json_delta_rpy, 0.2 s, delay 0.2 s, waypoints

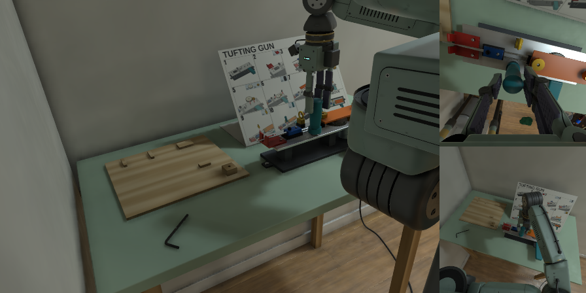R 565 -245 157, 0 0 -100, 4 -100 0, 38. Base. Camera 58 382 457, 75 -48 -46, -58 -81 -9

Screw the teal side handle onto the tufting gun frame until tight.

{"arm": {"position": {"x": -0.1, "y": 0.1, "z": -0.1}, "rotation": {"roll": 0.0, "pitch": 0.0, "yaw": 3.0}, "grip": 0.00}, "base": {"forward": -0.5, "left": -0.3, "turn_left": 0.0}}
